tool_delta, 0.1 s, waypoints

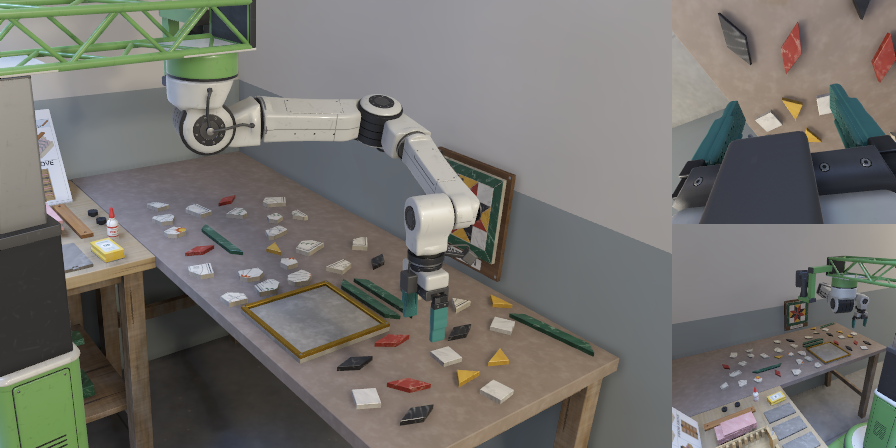R 205 738 1246, 6 100 -2, -40 4 92, 94. Base. Camera 897, 2 40 92, 100 -5 0

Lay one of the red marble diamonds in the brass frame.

R504509499495505499500 B500500500
